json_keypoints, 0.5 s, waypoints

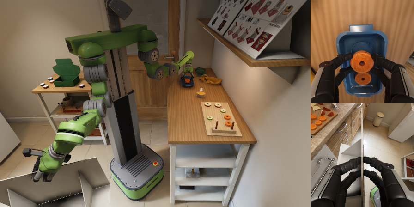R 362 -623 1124, -44 -53 -72, -87 45 20, 0, tips 18 -6 145, 18 7 145, -18 8 145, -18 -5 145. L 40 731 911, 0 0 -100, -77 -64 0, 41, tips 19 28 146, 18 -29 146, -18 -29 146, -18 28 146. Base. Camera 947 -553 1662, -62 56 -55, 70 72 -5
{"right": {"points": [415.0, -559.2, 1211.2, 370.6, -627.2, 1122.3, 353.2, -618.2, 1126.3], "thumb": [18.1, -5.7, 145.3], "index": [18.4, 7.5, 145.4], "middle": [-18.4, 7.8, 145.5], "ring": [-18.4, -5.4, 145.5]}, "left": {"points": [40.8, 731.6, 1031.4, 17.1, 711.7, 911.6, 63.8, 750.7, 911.3], "thumb": [18.8, 28.1, 146.2], "index": [18.4, -28.7, 145.8], "middle": [-18.4, -28.5, 146.3], "ring": [-18.4, 27.8, 146.3]}, "base": [0.0, 0.0, 0.000]}

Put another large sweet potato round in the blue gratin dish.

{"right": {"points": [415.1, -560.0, 1211.8, 371.1, -627.7, 1122.4, 353.7, -618.8, 1126.5], "thumb": [17.9, 7.4, 138.4], "index": [17.4, -16.6, 131.3], "middle": [-18.4, -15.3, 131.4], "ring": [-19.4, 11.7, 136.7]}, "left": {"points": [49.5, 722.1, 1007.8, 31.7, 707.7, 887.8, 67.4, 737.0, 887.9], "thumb": [18.8, 26.1, 145.2], "index": [18.4, -25.7, 144.8], "middle": [-18.4, -25.5, 145.3], "ring": [-18.4, 24.8, 145.3]}, "base": [0.2, -0.3, 0.000]}
